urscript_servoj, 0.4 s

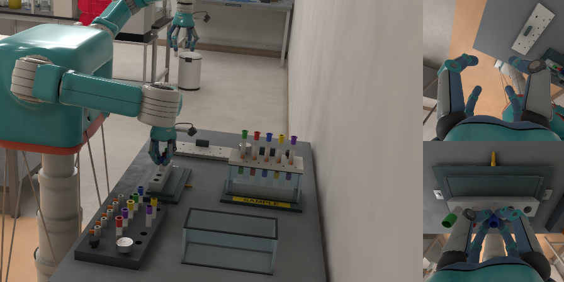R joints 84 24 -84 108 -98 81 59, 330 -11 901, 0 0 -100, -74 -67 0, 11, tips 0 -12 122, 12 0 123, 0 13 123, -12 0 123. L joints 68 106 -40 115 -62 106 12, 317 440 1168, -1 0 -100, 92 -39 -1, 71, tips 0 42 123, 42 0 123, 0 -42 123, -42 0 123. Torso joints 461. Base. Camera 551 -1518 1555, -5 93 -36, 99 8 8
servoj([1.4736, 0.4204, -1.4585, 1.8902, -1.7066, 1.4085, 1.0274]) # right
rq_move(232) # right
set_thumb([0.000, -0.012, 0.122]) # right
set_index([0.012, 0.000, 0.123]) # right
set_middle([0.000, 0.013, 0.123]) # right
set_ring([-0.012, 0.000, 0.123]) # right
servoj([1.1805, 1.8492, -0.6896, 2.0094, -1.0889, 1.8475, 0.2048]) # left
rq_move(112) # left
set_thumb([0.000, 0.042, 0.123]) # left
set_index([0.042, 0.000, 0.123]) # left
set_middle([0.000, -0.042, 0.123]) # left
set_ring([-0.042, 0.000, 0.123]) # left
set_torso([0.461])
set_base([0.000, 0.000, 0.0000])

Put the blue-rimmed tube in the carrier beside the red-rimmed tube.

servoj([1.4746, 0.4225, -1.4576, 1.8930, -1.7051, 1.4099, 1.0284]) # right
rq_move(203) # right
set_thumb([0.000, -0.021, 0.123]) # right
set_index([0.021, 0.000, 0.123]) # right
set_middle([0.000, 0.021, 0.123]) # right
set_ring([-0.021, 0.000, 0.123]) # right
set_thumb([0.000, 0.043, 0.123]) # left
set_base([0.000, 0.000, -0.0002])
